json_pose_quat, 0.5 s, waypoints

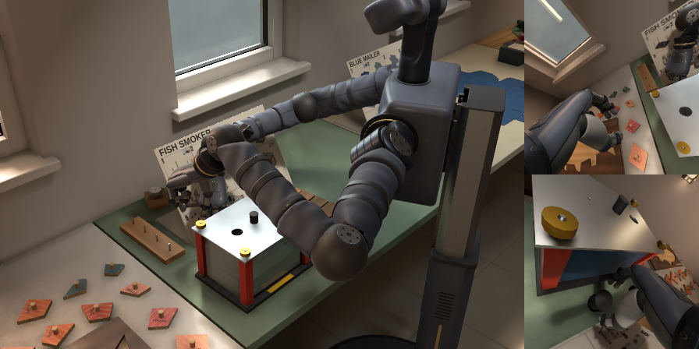R 512 104 76, 0 0 -100, -36 93 0, 57, tips 15 11 124, 24 83 125, 6 83 125, -10 40 66, -22 39 59. L 441 380 331, 0 0 -100, -98 18 0, 33, tips 16 -23 124, 24 -70 126, 6 -71 125, -10 -40 66, -21 -39 60. Base. Camera -74 1307 1062, 30 -79 -53, -94 -35 -1
{"right": {"position": [0.512, 0.104, 0.076], "rotation": [0.000, -0.183, 0.983, -0.002], "gripper": 0.057, "thumb": [0.015, 0.011, 0.124], "index": [0.024, 0.083, 0.125], "middle": [0.006, 0.083, 0.125], "ring": [-0.010, 0.040, 0.066], "little": [-0.022, 0.039, 0.059]}, "left": {"position": [0.441, 0.380, 0.331], "rotation": [0.002, 0.642, -0.767, 0.000], "gripper": 0.033, "thumb": [0.016, -0.023, 0.124], "index": [0.024, -0.070, 0.126], "middle": [0.006, -0.071, 0.125], "ring": [-0.010, -0.040, 0.066], "little": [-0.021, -0.039, 0.060]}, "base": [0.000, 0.000, 0.000]}

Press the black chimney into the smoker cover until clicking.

{"right": {"position": [0.512, 0.103, 0.024], "rotation": [0.001, -0.183, 0.983, -0.003], "little": [-0.021, 0.039, 0.059]}, "left": {"thumb": [0.016, -0.023, 0.125], "middle": [0.006, -0.070, 0.126], "ring": [-0.010, -0.040, 0.065]}}
